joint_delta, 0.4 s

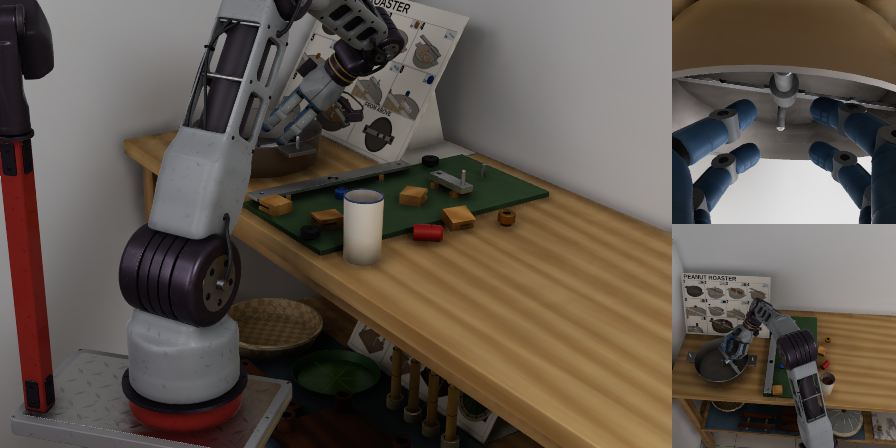R joints 13 27 92 44 77 146, 884 42 67, 1 70 -72, -100 -4 -6, 37, tips 18 -26 147, 18 26 146, -18 26 147, -18 -27 146. Torso joints 173. Camera -901 -532 656, 89 23 -38, 26 -97 2

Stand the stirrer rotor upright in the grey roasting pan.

R497513518511478477499t500500500i500500500m500500500r500501500
